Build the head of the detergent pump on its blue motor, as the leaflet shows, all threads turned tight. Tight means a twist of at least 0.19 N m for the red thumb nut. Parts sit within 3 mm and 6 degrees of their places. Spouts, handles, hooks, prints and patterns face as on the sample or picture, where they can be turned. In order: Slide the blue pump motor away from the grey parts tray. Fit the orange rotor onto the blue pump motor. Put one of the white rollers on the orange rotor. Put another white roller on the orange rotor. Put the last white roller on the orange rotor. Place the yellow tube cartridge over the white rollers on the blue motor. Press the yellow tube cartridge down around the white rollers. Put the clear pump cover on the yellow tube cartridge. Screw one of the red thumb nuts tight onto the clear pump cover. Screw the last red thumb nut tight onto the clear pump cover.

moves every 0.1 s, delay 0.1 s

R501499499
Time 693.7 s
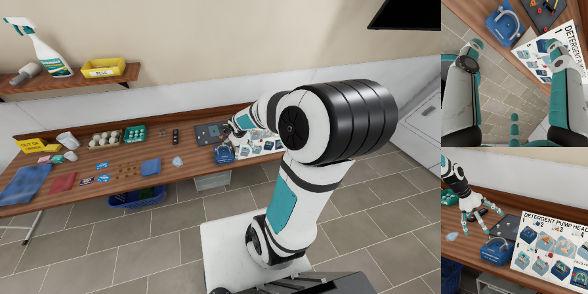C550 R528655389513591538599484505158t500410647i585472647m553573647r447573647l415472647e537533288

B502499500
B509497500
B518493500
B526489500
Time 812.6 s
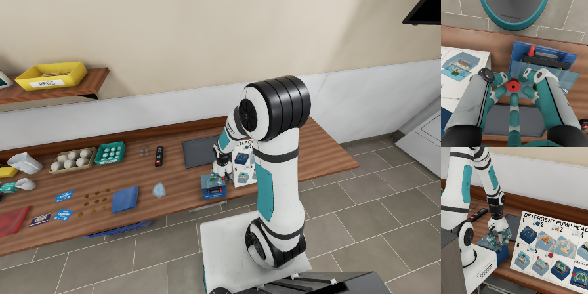C550 R504691355500600500411500546034t500475647i523492646m514520646r485520647l477492646e525541307

R502499499500448500500
R501499499500448500500
R501499500500448499500
R501499500500449499500
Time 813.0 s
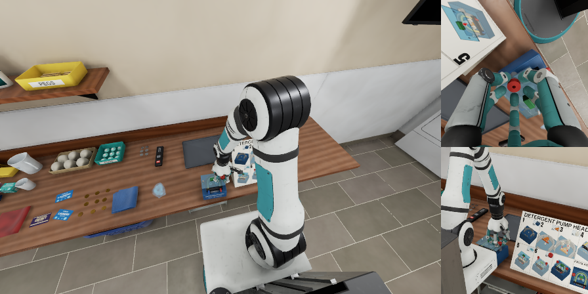C550 R504691355500600500404500470034t500475647i523492646m515520646r485520647l477492646e525541307

R501499499500449500500
R501500499500448500500
R502500499500452500500t500504500i498501501m499498501r502497500l502501501
R502500499500460500500t500506500i496501501m498497501r503496500l504501501
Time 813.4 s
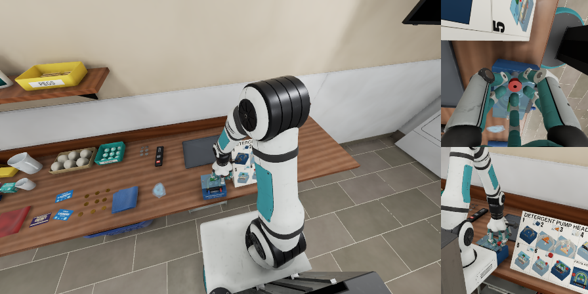C550 R504691355501600500452500412034t500475647i523492646m515520646r485520647l477492646e525541307

R501499499500472501500t500506500i495502500m497496500r503496500
R501499499500486501500i495502500m496495500r503496500l505502500
Rt500503498i495501497m497496498r502497498l504502498
Rt500505497i492502495m497495496r504495496l506502496
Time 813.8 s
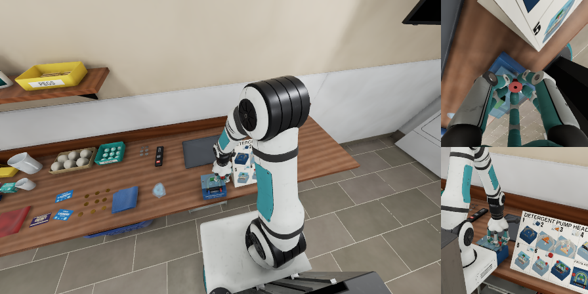C550 R504691355500600500493500400024t500481647i521494648m512517647r488516647l481494647e525541307

Ri493501496r503496497
R501498499500506500500t500505497i492502496m497495497r503496497l505501497
R501498499500519500500t500505497
R501498499500532500500i492502496r503496497
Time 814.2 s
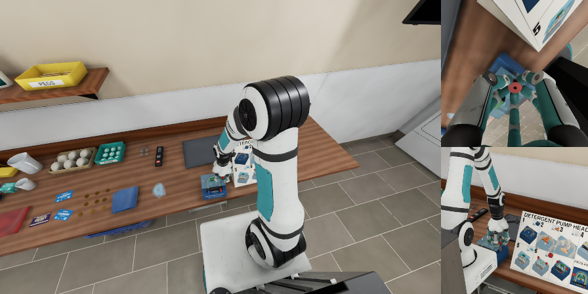C550 R504691355500600500490500400021t500482646i519494646m511516646r490514645l483495645e525541307

R501498499500543500500m496495497
R501498499500549500500t500506497i491503495r504495497l506501497
R501498499500551500500t500507497i489503495m495494496r504494497l507501497
R501498499500552500500t500508496i488504494m494493495r505493496l509502496
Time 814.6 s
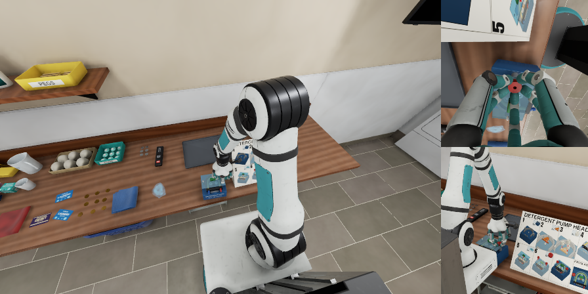C550 R504691355500600500436500423021t500482646i519493646m511515646r490514645l483495645e525541307

R500498499500552500500
R500498499501552500500
R500498499501552500500l509501495
R500498499500552501500
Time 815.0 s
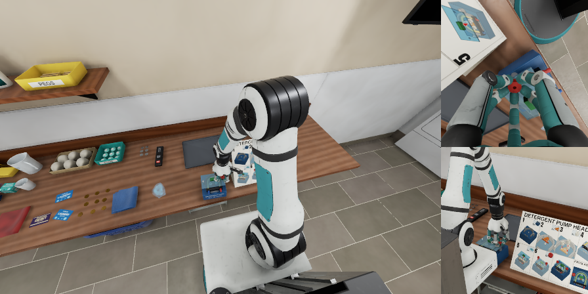C550 R504691355501600500401501489020t500482646i519493646m511515645r490513645l483495645e524541307

R500498499500552501500
R500498499500552500500
R500498499500552500500
R500498499500552501500t500509496m496494497
